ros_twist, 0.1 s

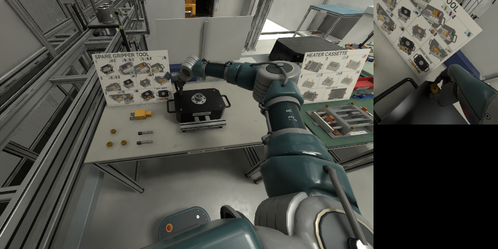R 724 -157 956, 1 1 -100, 98 19 1, 10, tips 13 29 125, 16 64 126, 6 45 69, -10 41 62, -21 40 55. Base. Head -17 52. Camera 127 -26 1422, 59 -18 -79, -29 -96 0

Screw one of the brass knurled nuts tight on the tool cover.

twist: {linear: {x: 0.000, y: 0.000, z: 0.000}, angular: {x: 0.00, y: 0.00, z: 0.00}}
gripper: {position: 0.000}
thumb: {thumb_x: -0.038, thumb_y: -0.154, thumb_z: 0.038}
index: {index_x: -0.022, index_y: 0.144, index_z: 0.038}
middle: {middle_x: 0.000, middle_y: 0.000, middle_z: 0.000}
ring: {ring_x: 0.000, ring_y: 0.000, ring_z: 0.000}
little: {little_x: 0.000, little_y: 0.000, little_z: 0.000}
cmd_vel: {linear: {x: 0.000, y: 0.000}, angular: {z: 0.00}}
head: {pan: 0.00, tilt: 0.00}
